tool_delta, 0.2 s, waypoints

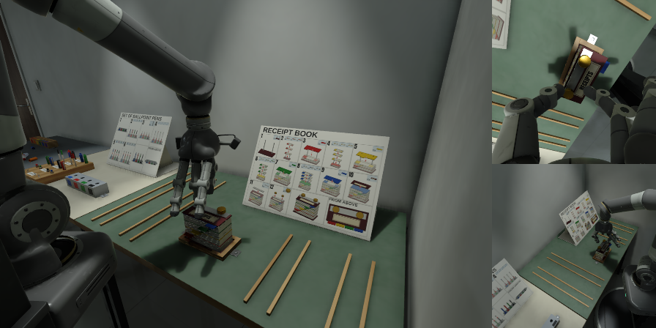R -120 297 592, 0 100 -1, -21 -1 -98, 33, tips 0 -29 176, 30 119 162, 0 27 178, -30 116 164. Base. Camera 449, -1 35 94, 100 3 0

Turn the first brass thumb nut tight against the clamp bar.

R477491508500500467501t500500500i500506496m500500500r500507494 B500500500
